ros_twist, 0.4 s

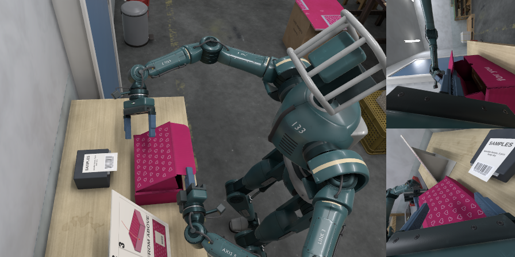R 606 -52 164, 1 81 -59, 70 -42 -58, 109. L 453 97 148, 1 -100 1, 32 -1 -95, 2. Base. Camera 566 632 1014, -13 -63 -76, -99 12 7

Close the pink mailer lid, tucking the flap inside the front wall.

right_twist: {linear: {x: 0.012, y: 0.118, z: -0.096}, angular: {x: 0.09, y: 0.11, z: 0.24}}
right_gripper: {position: 0.110}
left_twist: {linear: {x: 0.025, y: 0.000, z: -0.042}, angular: {x: 0.01, y: -1.02, z: 0.01}}
left_gripper: {position: 0.000}
cmd_vel: {linear: {x: 0.000, y: 0.000}, angular: {z: 0.000}}
